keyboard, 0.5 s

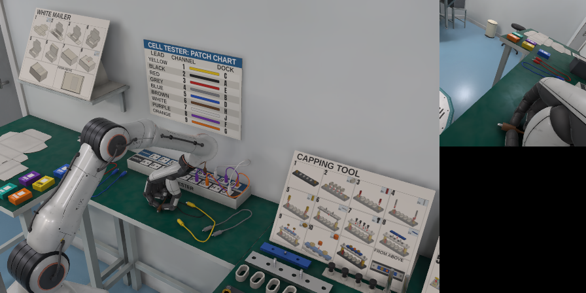R -219 986 1302, -10 97 -21, -91 -1 41, 0, tips 25 51 153, 26 79 155, 9 61 100, -14 57 89, -30 56 81. Base. Camera 983, 0 49 87, 100 1 0

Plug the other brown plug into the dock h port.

> r29 thumb 0 2 0 index 1 -1 0 middle 0 0 -7 ring -1 1 -6 little -1 2 -5
